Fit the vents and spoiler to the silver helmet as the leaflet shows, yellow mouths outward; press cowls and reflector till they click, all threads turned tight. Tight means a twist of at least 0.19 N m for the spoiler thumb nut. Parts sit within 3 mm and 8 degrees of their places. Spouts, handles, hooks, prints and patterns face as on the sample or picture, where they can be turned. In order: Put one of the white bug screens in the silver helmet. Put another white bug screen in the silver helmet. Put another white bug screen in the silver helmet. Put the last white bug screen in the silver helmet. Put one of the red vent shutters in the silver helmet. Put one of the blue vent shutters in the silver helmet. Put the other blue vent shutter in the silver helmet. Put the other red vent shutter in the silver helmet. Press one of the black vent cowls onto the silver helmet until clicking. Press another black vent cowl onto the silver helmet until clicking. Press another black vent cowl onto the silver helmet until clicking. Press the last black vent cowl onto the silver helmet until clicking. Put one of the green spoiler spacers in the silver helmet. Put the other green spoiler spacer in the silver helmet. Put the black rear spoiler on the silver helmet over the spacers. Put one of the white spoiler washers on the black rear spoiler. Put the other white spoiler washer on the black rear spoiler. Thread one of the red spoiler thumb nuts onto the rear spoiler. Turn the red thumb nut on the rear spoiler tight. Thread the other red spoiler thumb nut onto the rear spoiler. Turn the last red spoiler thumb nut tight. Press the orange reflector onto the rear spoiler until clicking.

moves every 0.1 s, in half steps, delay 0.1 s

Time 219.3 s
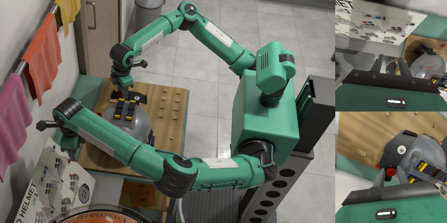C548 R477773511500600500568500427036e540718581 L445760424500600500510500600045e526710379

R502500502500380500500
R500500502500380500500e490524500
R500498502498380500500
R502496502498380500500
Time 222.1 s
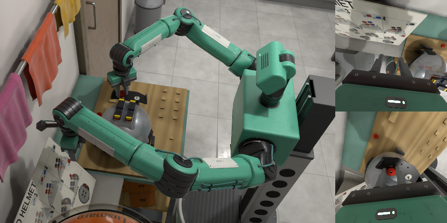C548 R476773511499600500594501534026e537725582 L445759424500600500510500600045e526709379

R504500500500620498500
R504500500500620498500e506478490
R504500500500620498500
R502500500502620498500
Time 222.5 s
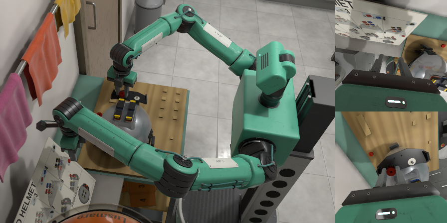C548 R477774511499600500587500450026e539720581 L445759424500600500510500600045e526710379

R502500500502620498500
R502500500500620500500
R502500500500620500500e508474488
R502500500502620500500
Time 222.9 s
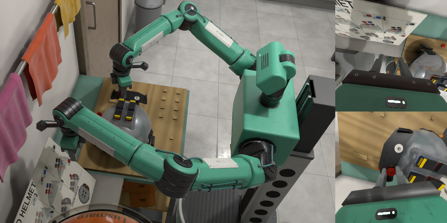C548 R477774511500600500518500402026e541715579 L445759424500600500510500600045e526710379

R502500500502620500500
R502500500502620500500
R502500500502620500500e507470476
R502500500502620498500
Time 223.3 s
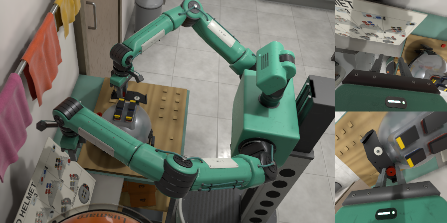C548 R477774510500600499436499423026e543708576 L445759424500600500510500600045e526710379

R502500500502620498500
R502500502502620498500
R502500502502616498500
R502500502502598498500e507476470
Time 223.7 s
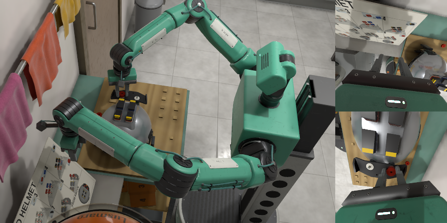C548 R476774510499600500400499498026e546702572 L445759424500600500510500600045e526710379

R502500502502574498500
R502500502500542498500
hold
hold
